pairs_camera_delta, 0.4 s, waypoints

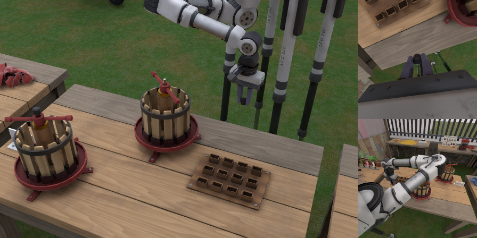R 232 -67 1400, 1 79 62, -85 -31 41, 21. Base. Camera 1016, -1 -78 -62

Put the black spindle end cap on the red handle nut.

position x=-124 y=-78 z=-55 rotation rx=+0.2 ry=-13.5 rz=-10.2 grip=-21 | base forward=+0 left=+0 turn_left=+0.0
